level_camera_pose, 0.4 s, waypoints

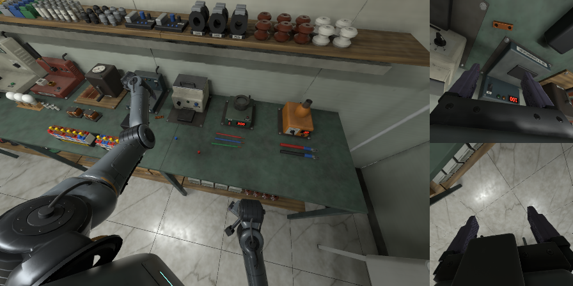R 117 727 46, 0 100 0, 80 0 -60, 94. L -421 632 699, -9 90 44, -98 -1 -18, 78. Base. Camera 1713, 0 86 51, 100 0 0
R529682262500600500580500440094 L395658425491590544402499482078 B500500500

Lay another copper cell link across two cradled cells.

R529682261500600500580500440094 L396660427492589546402500481078
